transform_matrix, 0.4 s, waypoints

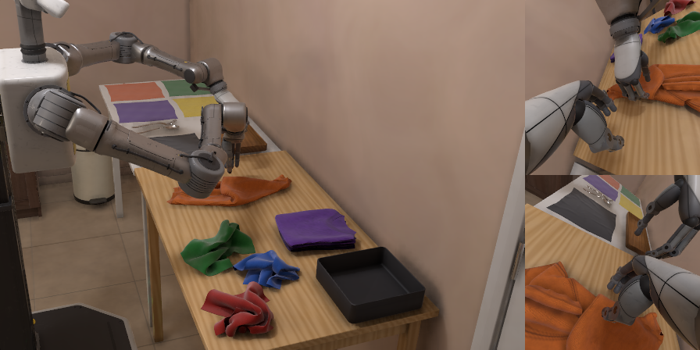R 631 45 855, -5 -13 -99, 31 94 -14, 37, tips 14 24 135, 25 77 136, 6 77 136, -11 77 131. L 677 175 923, 0 0 -100, -54 84 0, 50, tips 13 -18 134, 25 -84 135, 6 -84 135, -11 -85 132. Base. Camera 19 -1720 1747, 35 83 -44, 93 -37 4
right matrix: -0.948 0.314 -0.046 0.631 0.317 0.939 -0.134 0.045 0.001 -0.142 -0.990 0.855; gripper: 0.037; thumb: 0.014 0.024 0.135; index: 0.025 0.077 0.136; middle: 0.006 0.077 0.136; ring: -0.011 0.077 0.131
left matrix: -0.841 -0.541 -0.001 0.677 -0.541 0.841 -0.001 0.175 0.002 0.000 -1.000 0.923; gripper: 0.050; thumb: 0.013 -0.018 0.134; index: 0.025 -0.084 0.135; middle: 0.006 -0.084 0.135; ring: -0.011 -0.085 0.132
base: 0.000 0.000 0.000

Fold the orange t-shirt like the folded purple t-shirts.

right matrix: -0.949 0.312 -0.046 0.632 0.315 0.940 -0.132 0.049 0.002 -0.140 -0.990 0.815; index: 0.025 0.076 0.136; middle: 0.006 0.078 0.136; ring: -0.012 0.077 0.131
left matrix: -0.841 -0.541 -0.001 0.677 -0.541 0.841 -0.001 0.175 0.001 0.000 -1.000 0.923; thumb: 0.013 -0.017 0.134; index: 0.025 -0.083 0.135; middle: 0.006 -0.083 0.136
